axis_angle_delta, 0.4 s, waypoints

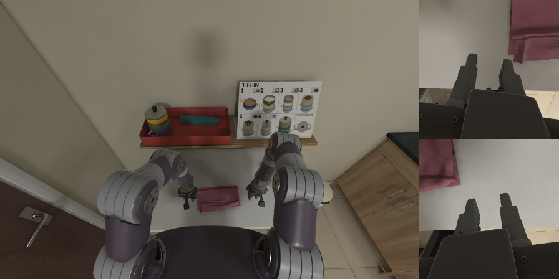R 379 -251 111, 0 0 -100, 17 -98 0, 29. L 368 114 108, 0 0 -100, -14 -99 0, 31. Base. Head 0 48. Camera 22 0 1005, 67 0 -74, 0 -100 0

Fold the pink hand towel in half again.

right position: 0.0 0.0 0.0
left position: 2.2 -15.4 -2.5; rotation: 0.00 -0.52 0.85 15.7; gripper: 3.4
base: 0.0 0.0 0.0
